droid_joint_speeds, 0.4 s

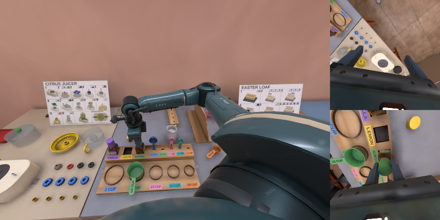R joints 76 44 -86 108 -101 88 7, 429 -165 120, 0 1 -100, 85 -53 -1, 30. L joints 126 60 -99 95 -69 111 -142, 420 332 401, -1 0 -100, 0 100 0, 110. Torso joints 484. Base. Head -40 38. Camera 96 -55 565, 61 -50 -61, -64 -77 0

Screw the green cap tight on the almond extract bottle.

[-0.02, 0.00, 0.02, 0.00, -0.02, 0.01, 0.30, 1.00, 0.00, 0.00, 0.00, 0.00, 0.00, 0.00, 0.00, 0.00, 0.000, 0.000, 0.000, 0.000, 0.00, 0.00]
